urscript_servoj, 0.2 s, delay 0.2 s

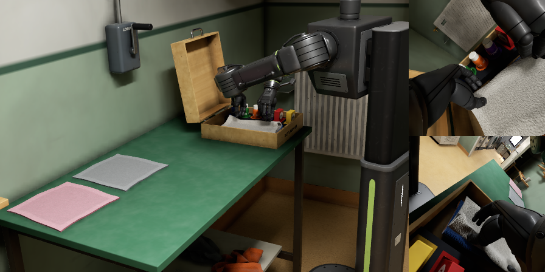R joints 59 44 -80 104 91 -60 -51, 421 -83 894, 1 -5 -100, -21 98 -5, 26, tips 12 20 104, 20 59 105, 5 58 105, -8 34 56, -18 33 50. L joints 66 10 -79 64 80 -58 -30, 556 -55 894, -2 12 -99, -21 97 12, 26, tips 12 -20 105, 20 -59 106, 5 -59 105, -9 -33 56, -18 -33 50. Torso joints 778. Base. Camera -733 1575 1532, 64 -70 -33, -75 -66 -4
servoj([1.0323, 0.7618, -1.3964, 1.8180, 1.5960, -1.0500, -0.8874]) # right
rq_move(173) # right
set_thumb([0.012, 0.020, 0.104]) # right
set_index([0.020, 0.059, 0.105]) # right
set_middle([0.005, 0.058, 0.105]) # right
set_ring([-0.008, 0.034, 0.056]) # right
set_little([-0.018, 0.033, 0.050]) # right
servoj([1.1532, 0.1766, -1.3832, 1.1195, 1.4028, -1.0157, -0.5189]) # left
rq_move(172) # left
set_thumb([0.012, -0.020, 0.105]) # left
set_index([0.020, -0.059, 0.106]) # left
set_middle([0.005, -0.059, 0.105]) # left
set_ring([-0.009, -0.033, 0.056]) # left
set_little([-0.018, -0.033, 0.050]) # left
set_torso([0.778])
set_base([0.000, 0.000, 0.0000])

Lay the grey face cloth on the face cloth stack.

servoj([1.0465, 0.7866, -1.3523, 1.8474, 1.6633, -1.0681, -0.8964]) # right
rq_move(174) # right
set_thumb([0.012, 0.021, 0.105]) # right
set_middle([0.005, 0.059, 0.105]) # right
set_ring([-0.008, 0.033, 0.056]) # right
servoj([1.1765, 0.2117, -1.3528, 1.1847, 1.4188, -1.0426, -0.4937]) # left
rq_move(171) # left
set_little([-0.018, -0.032, 0.050]) # left
